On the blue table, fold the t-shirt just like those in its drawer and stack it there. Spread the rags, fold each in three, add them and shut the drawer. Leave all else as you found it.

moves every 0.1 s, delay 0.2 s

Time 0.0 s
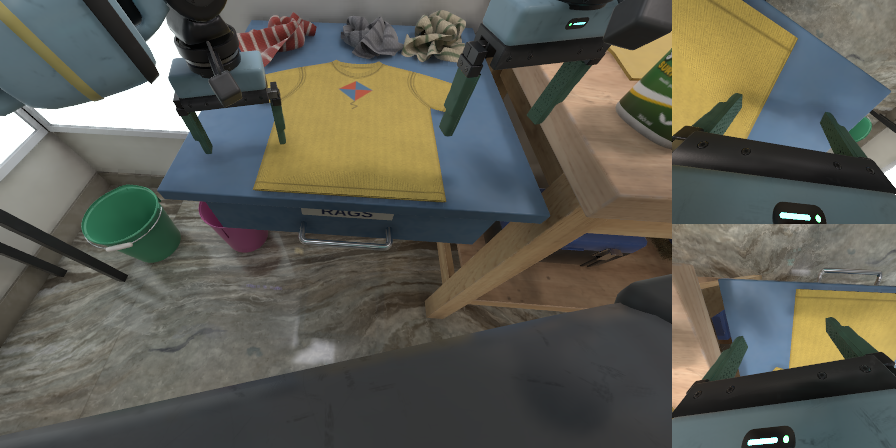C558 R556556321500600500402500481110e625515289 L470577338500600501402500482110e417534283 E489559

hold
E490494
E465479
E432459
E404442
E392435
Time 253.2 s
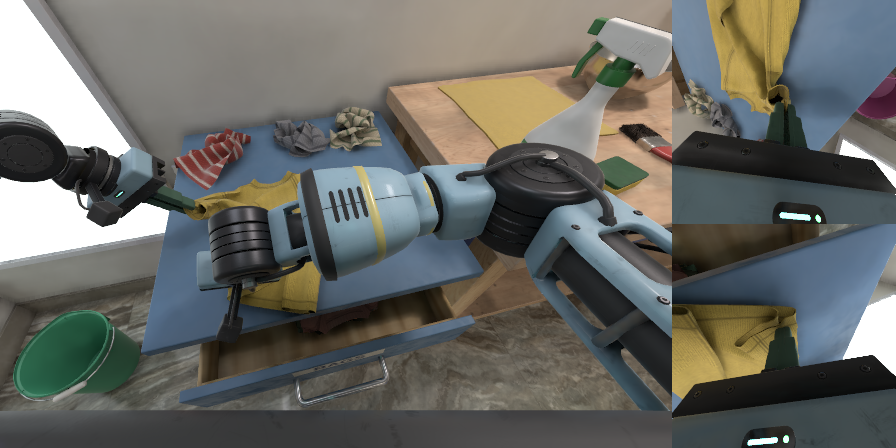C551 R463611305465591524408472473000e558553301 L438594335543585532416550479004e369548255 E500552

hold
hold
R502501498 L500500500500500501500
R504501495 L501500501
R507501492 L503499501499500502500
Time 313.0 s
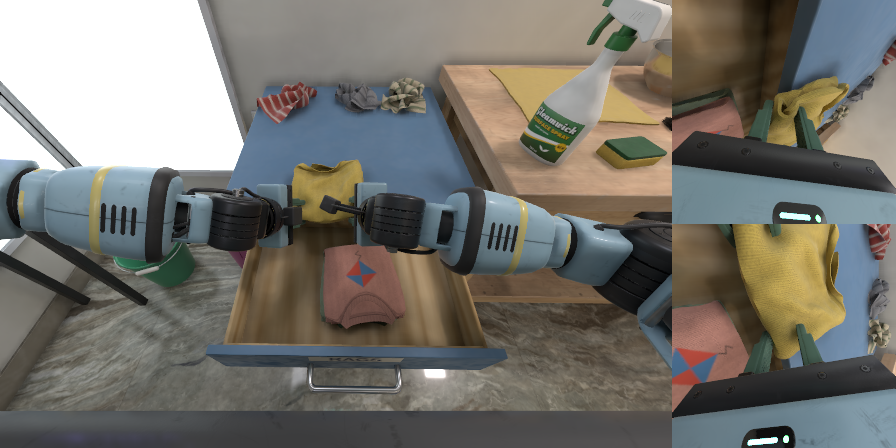C551 R517611348478569569500429571034e603571289 L488610347531567567501429571033e403543291 E500552

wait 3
R500499500500500500490 L500500501500500500490
R500499501500500500490 L500499501500500500490
R500499501500500500490 L500499501500500500490
R500499501500500500490 L500499501500500500490
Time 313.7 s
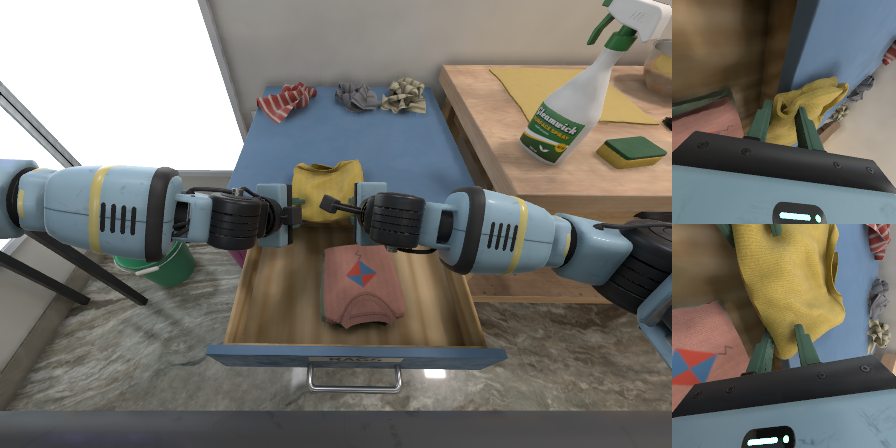C551 R517611348478569569500429571024e603571289 L488610347531567567501429571025e403543291 E500552

R500499501 L500499501
R500499501500500500492 L500499501500500500493
R500499501500500500492 L500499502500500500493
R501499502500500500495 L500499502500500500495
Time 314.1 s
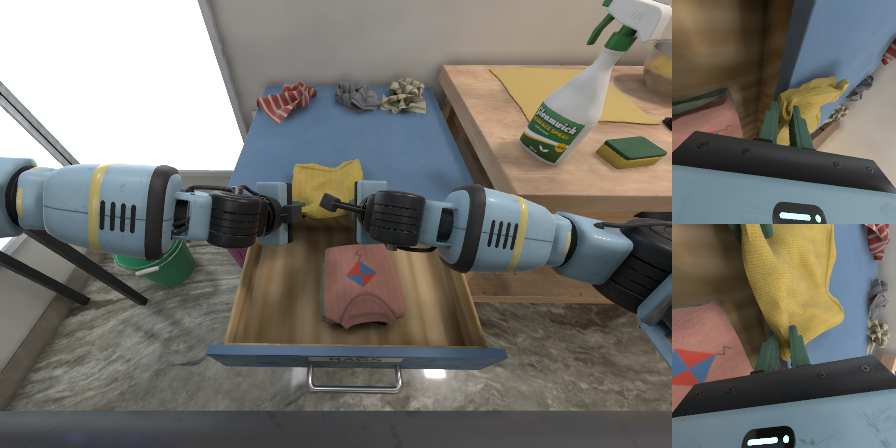C551 R517610348478569569500429571009e603571290 L488610348531567567501429571009e403543291 E500552

R500500502500500500495 L500499501500500500495
R500500501500500500495
hold
L500501501
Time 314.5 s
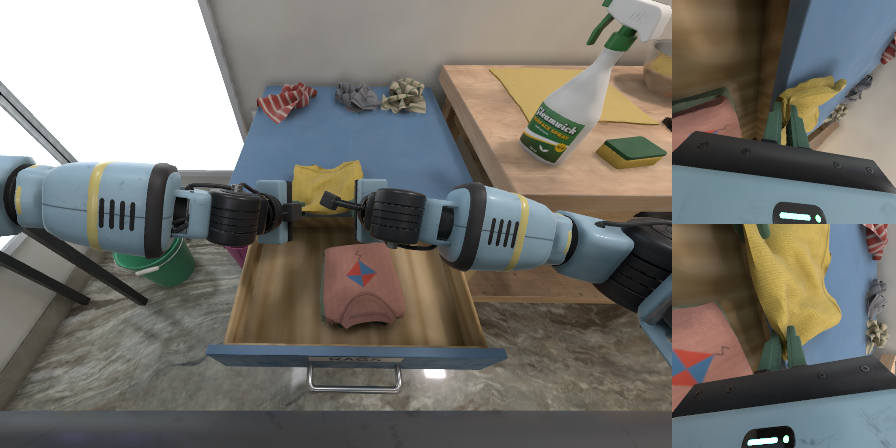C551 R517610349478569569500429571009e603571290 L488609348531567567501429571008e403542291 E500552

hold
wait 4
R501497500497500500500 L500497500497500500500
R501493499495500500500 L500493499494500500500
R501487497492500500500 L500487498492500500500e504477501
